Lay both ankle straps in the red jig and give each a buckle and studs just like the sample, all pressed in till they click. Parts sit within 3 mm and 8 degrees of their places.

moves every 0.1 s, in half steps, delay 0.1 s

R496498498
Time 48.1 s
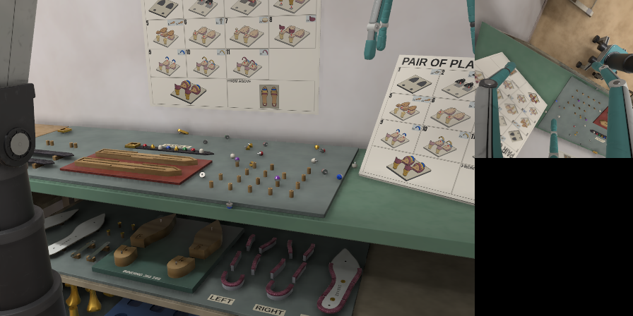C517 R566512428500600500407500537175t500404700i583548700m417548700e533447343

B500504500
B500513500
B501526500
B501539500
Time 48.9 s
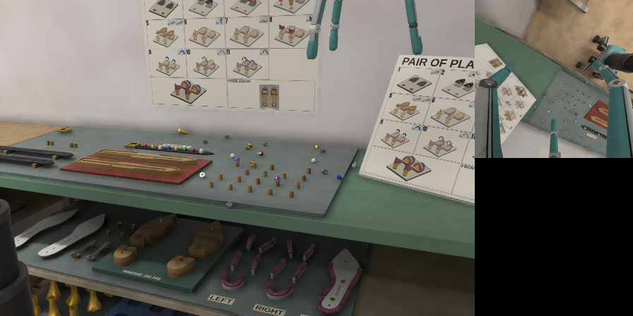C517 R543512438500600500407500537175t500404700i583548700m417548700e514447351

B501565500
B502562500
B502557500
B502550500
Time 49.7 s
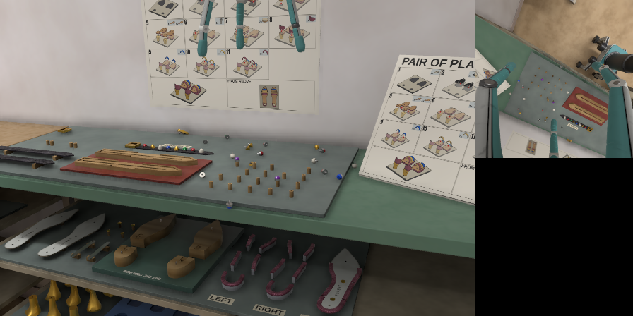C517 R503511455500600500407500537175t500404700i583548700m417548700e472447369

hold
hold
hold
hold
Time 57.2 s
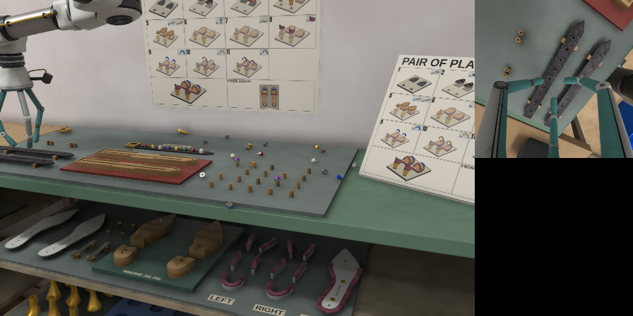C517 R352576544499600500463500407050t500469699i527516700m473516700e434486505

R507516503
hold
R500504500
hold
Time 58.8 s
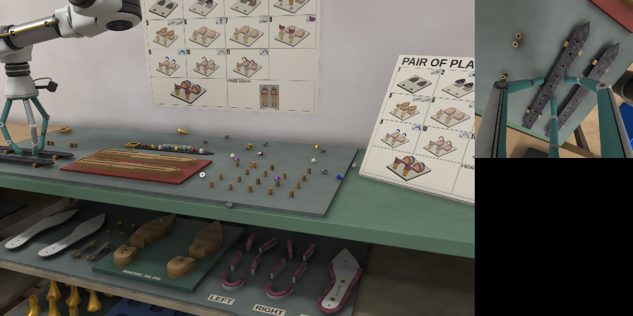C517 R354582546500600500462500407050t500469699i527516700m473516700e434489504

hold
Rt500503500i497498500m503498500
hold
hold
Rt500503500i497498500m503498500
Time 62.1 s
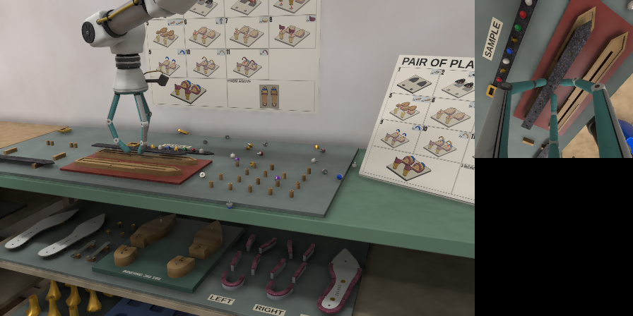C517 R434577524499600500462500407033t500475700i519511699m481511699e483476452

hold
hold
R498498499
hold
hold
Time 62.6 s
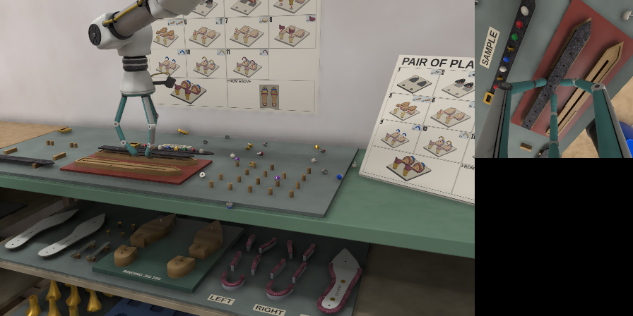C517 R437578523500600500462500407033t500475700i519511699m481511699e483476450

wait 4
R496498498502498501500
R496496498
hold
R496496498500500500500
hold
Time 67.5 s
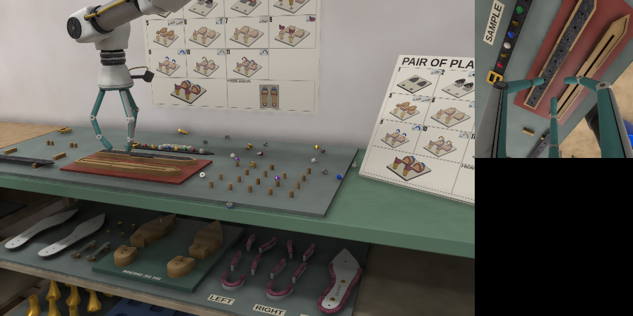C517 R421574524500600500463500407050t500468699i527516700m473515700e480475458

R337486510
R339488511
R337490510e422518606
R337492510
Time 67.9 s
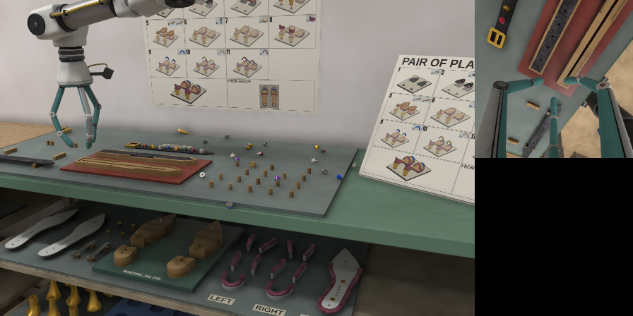C517 R395572526500600500462500408050t500468699i527516700m473515700e471478475

R337496510
R337500510
R342504510
R355506510
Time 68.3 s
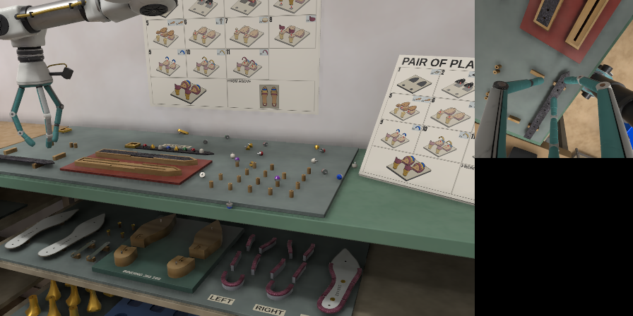C517 R370571527500600500462500408050t500468699i527516700m473515700e455482492

R376510509
R409514505
R441516502
R469512500
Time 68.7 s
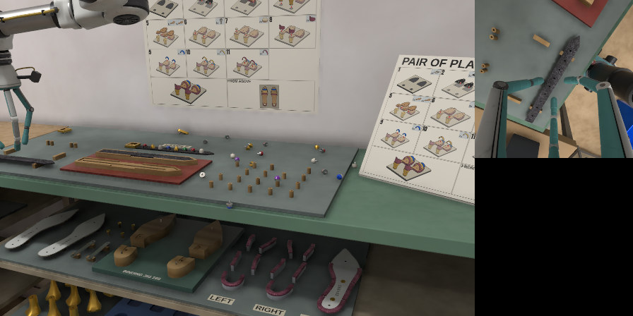C517 R351573529500600499462500408050t500468699i527516700m473515700e438486503

hold
hold
hold
hold
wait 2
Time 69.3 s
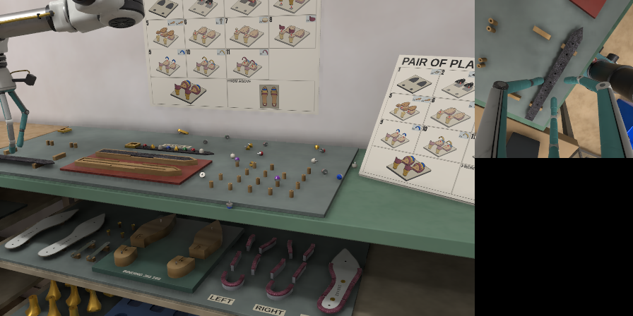C517 R348575529500600500462500408050t500468699i527516700m473515700e435488504

hold
R496508500
R496518500
R495530502
R495536502501498498500
R495534502
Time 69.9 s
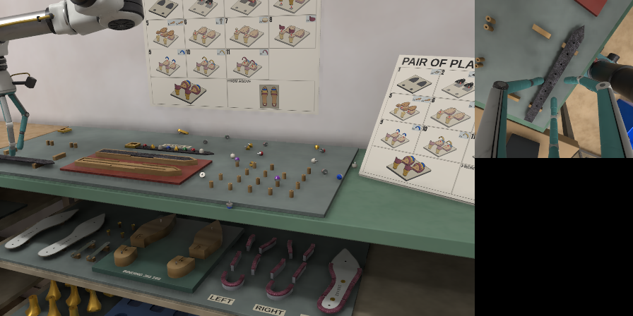C517 R348577529500600500462500408050t500468699i527516700m473515700e435489504

R496526500
R496516498
hold
R498502499
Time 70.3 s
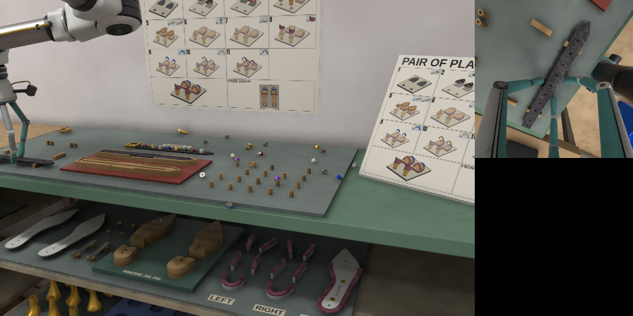C517 R348582529500600500463500407050t500468699i527516700m473515700e433492504

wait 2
Rt500502500i497498500m503499500
hold
Rt500502500m503498500
Rt500502500i497499500m502498500
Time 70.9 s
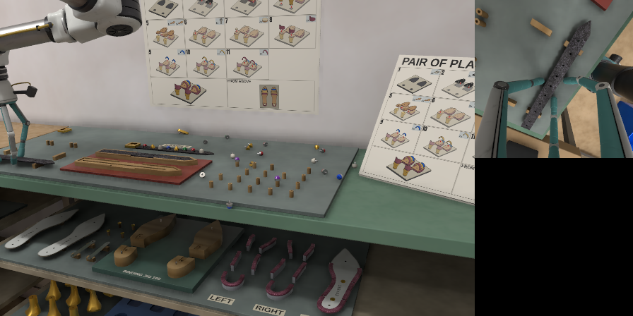C517 R348582529500600500463500407046t500470699i525514700m475515700e433492504

Rt500502500i497499500m502498500
Rt500502500i497499500m503499500
Rt500502500i497498500m503499500
Rt500502500m503499500
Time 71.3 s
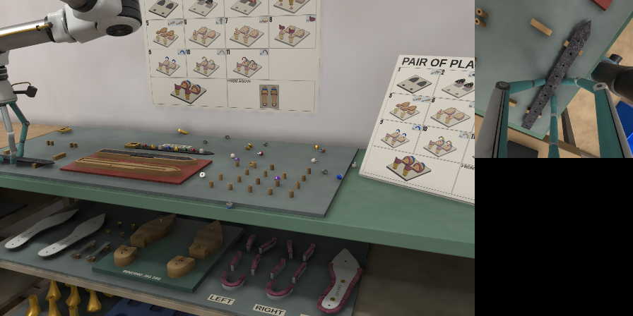C517 R348582529500600500463500407039t500473699i522513699m478513699e433492503

Rt500503500i498498500
Ri499499500m501499500
hold
Rt500502500i499499500
Ri498498500m501498500
Rm501497500
R504492497
R516482494t500502500i498497499m501497500
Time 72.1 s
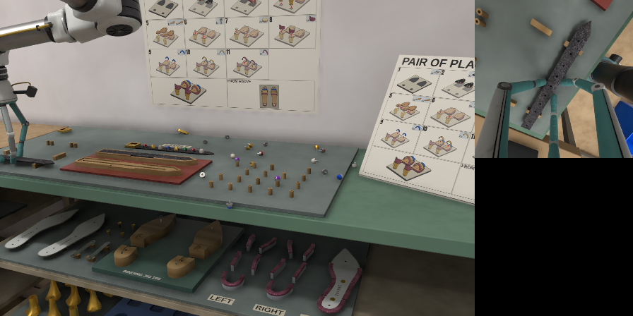C517 R348582529500600500463500407034t500475700i519511700m480511700e433492504

R545472484i499498499
R587466471t500503500i500498499m502498499
R625468458t500504499m502500499e618462431
R649474450e636458408
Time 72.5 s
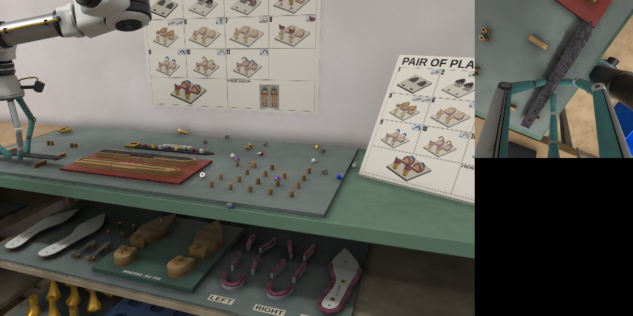C517 R356578527500600500463500407034t500474700i519511699m481510700e440489501

R659482446499500502500
R662488445
R662492445
R662494445
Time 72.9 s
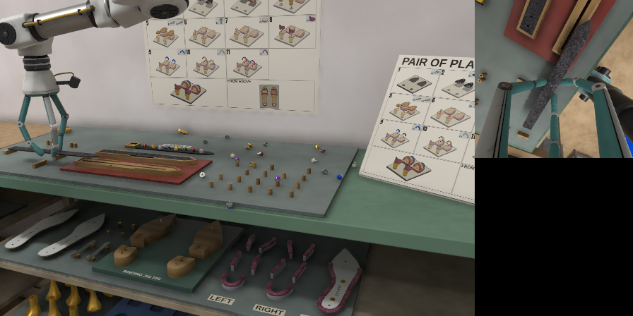C517 R382576519499600500463500407034t500475700i520511699m481512699e462483485

R662498445
R661500447
R656502449e568466346
R643506454e553468359
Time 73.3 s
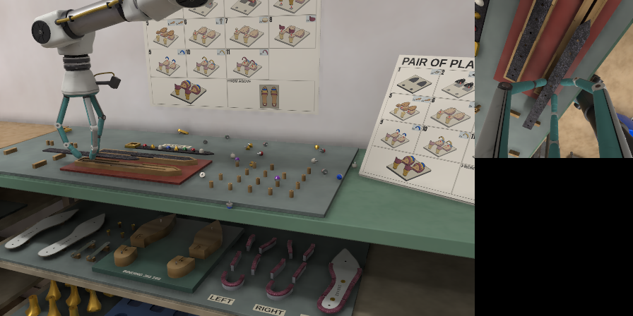C517 R409576511499600500463500407034t500475700i520511699m481512699e478479461

R615510460
R580512472
R548512483
hold
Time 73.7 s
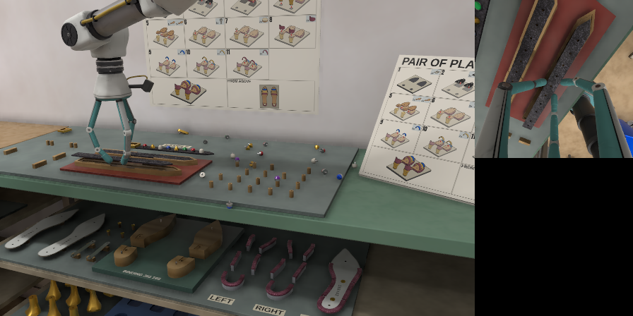C517 R427577505499600500463500407034t500475700i520511699m481512699e485475442

R508502497
hold
hold
R496498498
hold
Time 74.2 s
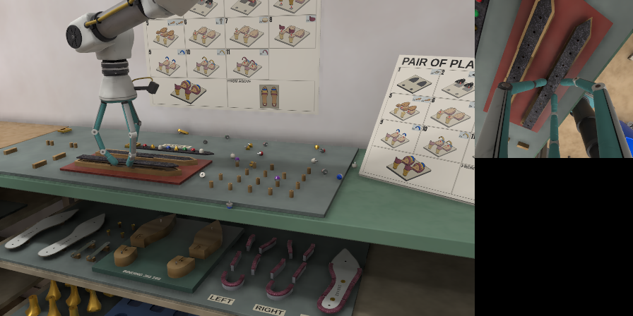C517 R429578505499600500463500407034t500475700i520511699m481512699e486475440

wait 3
R496500498500502500500
R496502498502504501500
R496502500
R496502498
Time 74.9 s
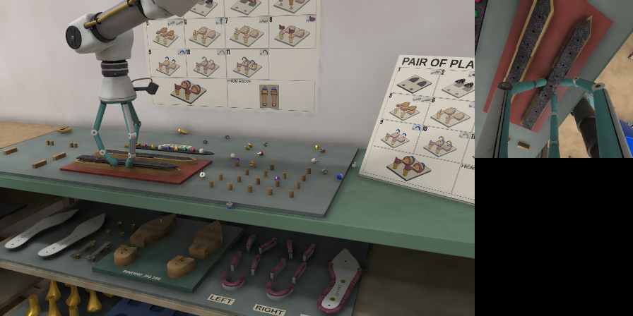C517 R429579505499600500462500408034t500475700i520511699m481512699e486475440

hold
R498500499
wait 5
R496498498
hold
hold
Rt500497500i503502500m498501500
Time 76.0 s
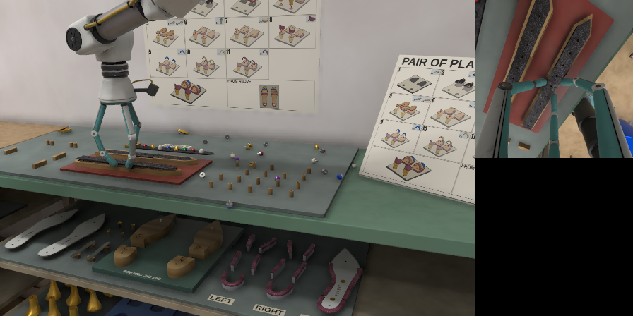C517 R429579505499600501461500408034t500475700i520511699m481512699e486475439

Ri502501500
Rm498501499
Rt500497500i503502500m497501500
Rt500497500m497501500
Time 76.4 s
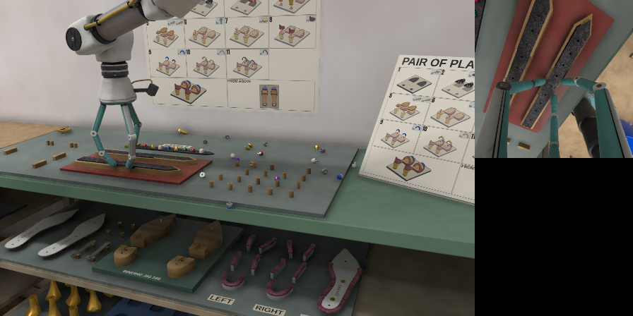C517 R429579505499600501461500408038t500472700i522512699m479513699e486475439

Rt500497500m496502501
Rt500497500m497501500
Rt500497500
Rt500497500
Rt500497500
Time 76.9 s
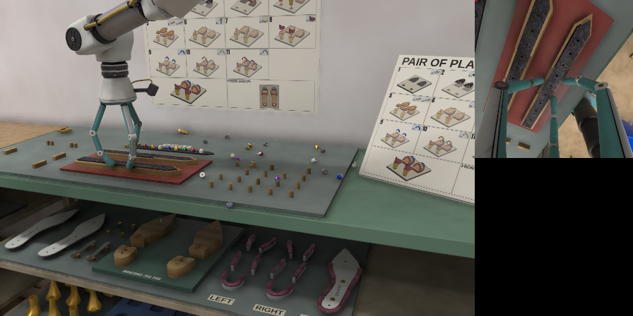C517 R429579505499600501461500408047t500467700i525514699m475514699e486475439

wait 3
R497498501499498497500
hold
R499498502499496497500
R498498499
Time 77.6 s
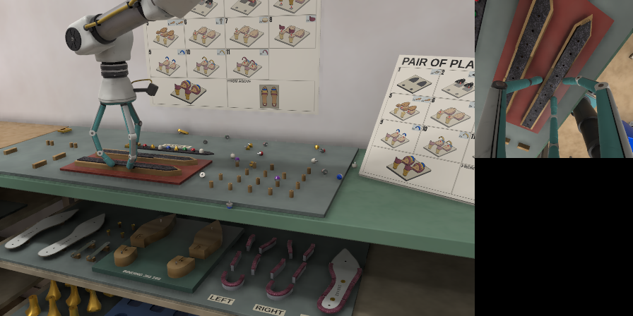C517 R429579505500600500462500408049t500465700i525514699m475514699e486475440

hold
hold
hold
Rt500504500i498499500m502499500
hold
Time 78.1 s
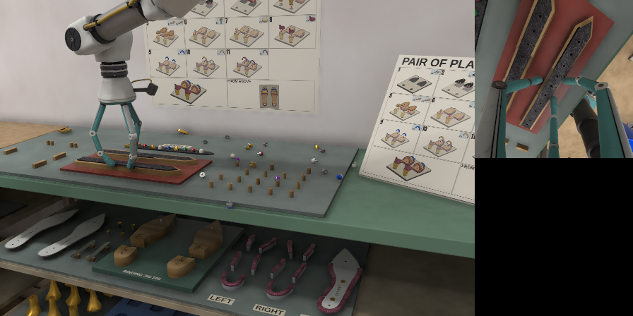C517 R429579505500600500463500407049t500465700i525514699m475514699e486475440

Ri498499500
Rt500504500i498499500m502499500
Ri498499500m502499500
Rt500504500i498499500m502499500
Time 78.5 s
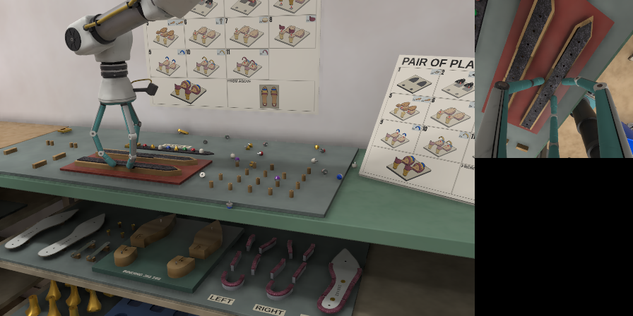C517 R429579505500600500463500407041t500470700i522513699m477513699e486475440

Rt500504499i498499500m502499500
Ri498499500m502499500
Rt500502500
hold
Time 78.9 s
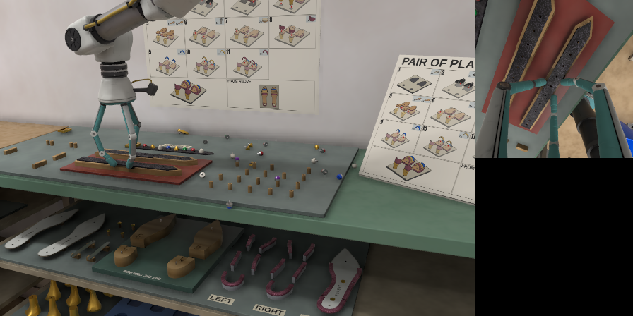C517 R429579505500600500463500407035t500475699i520512699m480512699e486475440

Rt500502501
hold
Ri499499500
Rt500502499
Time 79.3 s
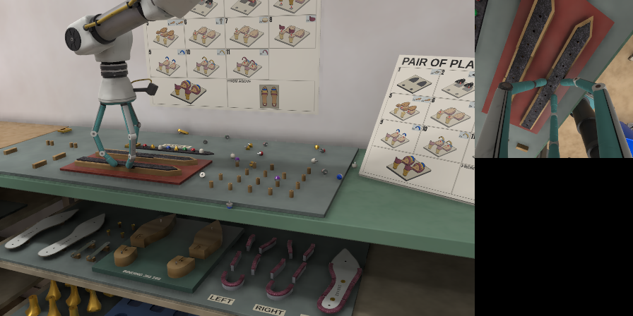C517 R429579505500600500463500407035t500475700i520512699m480512699e486475440

R498498499t500501499i499498500
Rt500500499
R500498500m501499500
hold
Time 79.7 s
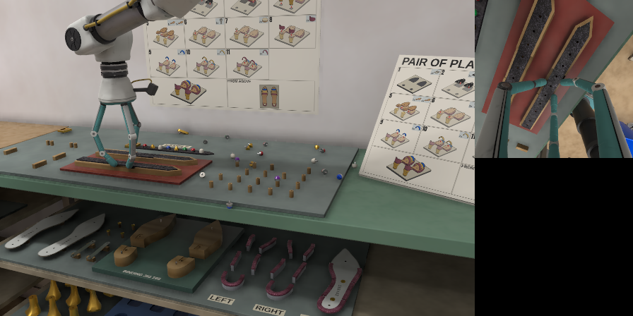C517 R429579505500600500463500407034t500475699i519511700m480512699e486475440

Rt500501500
R498498499i500500501
hold
Ri501501500
hold
hold
Rt500501501
hold
Ri499500500
Rt500501499
Rt500499499
Rm500500501
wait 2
Rt500501500
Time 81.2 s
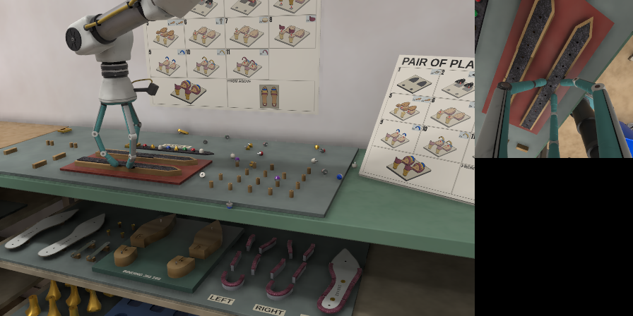C517 R430579505500600500463500407033t500475699i519512700m481511699e486475440

Rm500499499
Rm499500499
Rm498500499
hold
Rt500501500m500500501
hold
hold
Rt500501500m501499500
Rm502499499
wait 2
Rt500497500i503501500m497501500
Rt500498500
Rt500498500m496502501
Rt500497500i503501500m497502501
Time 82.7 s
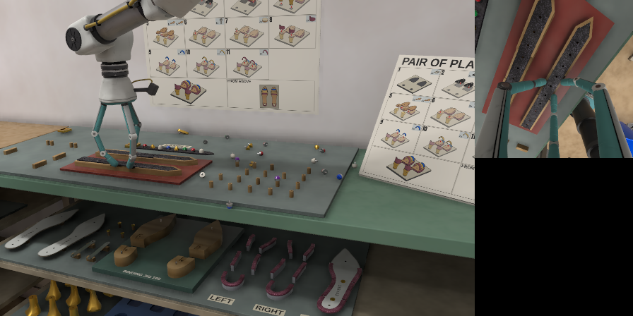C517 R430579505500600500463500407037t500474700i521512700m479512699e486475440

Ri503501500
Rt500497500i503502500m498502500
Rt500497500m497502500
Rt500497500m498502500
Rt500497500m499500500
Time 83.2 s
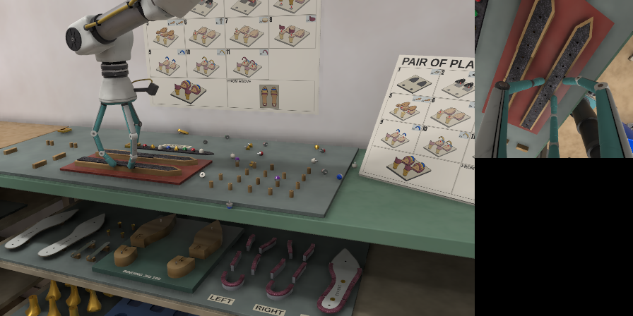C517 R430579505500600500463500407045t500470700i524514700m476514700e486475440

Rt500497500m501499500
Rt500497500
Rm502498500
Rm501499500
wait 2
R495498497500502500500m500501500
hold
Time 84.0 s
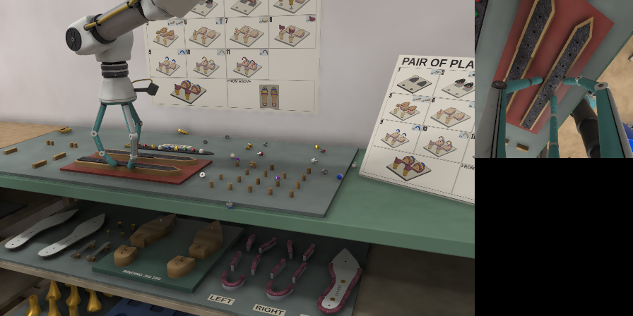C517 R430579505500600500463500407047t500465700i525514700m477513700e486475440

hold
R496498500
hold
Rm499500500
Rm498500500
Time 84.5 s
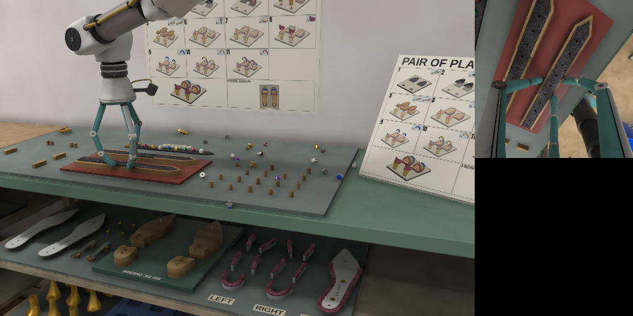C517 R429579505500600500462500408047t500465700i525514700m477514700e486476440

Rt500504500i497498500m503498500
Rm503498500
hold
Rt500503500i497498500m503497500
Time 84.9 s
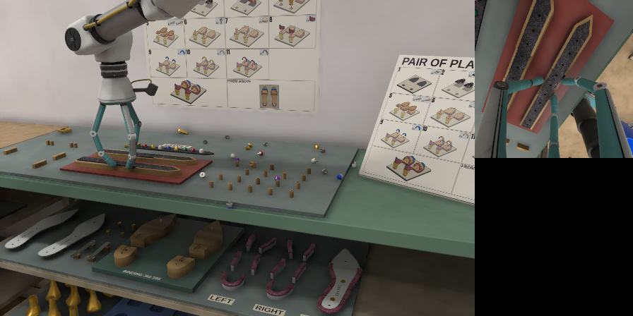C517 R429579505500600500462500408042t500469700i522513700m479513700e486476440

Rt500503500i497498500m502496500
Rt500503500i497498500m502495499
Rt500504500i497497500m503495499
Ri497497499
Rt500503500
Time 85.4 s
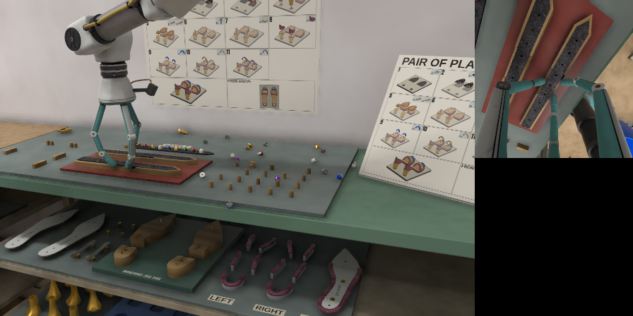C517 R429579505500600500462500408037t500473700i520512700m479512700e486476440

Rt500504500i498497499
Rt500505499i499497499
R498498499i501500500
Ri501501501
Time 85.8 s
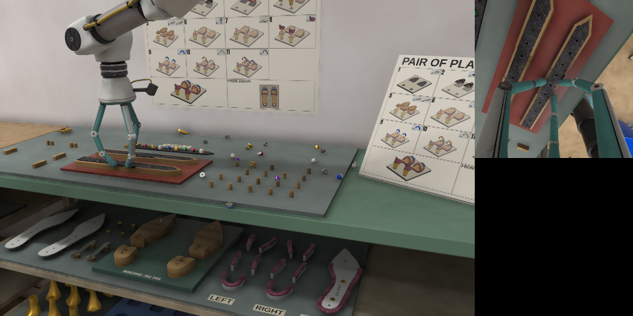C517 R429579505500600500462500407033t500475700i518509699m480513700e486476440

Ri501502501
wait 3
R497500496
hold
hold
Rt500502500i501500500
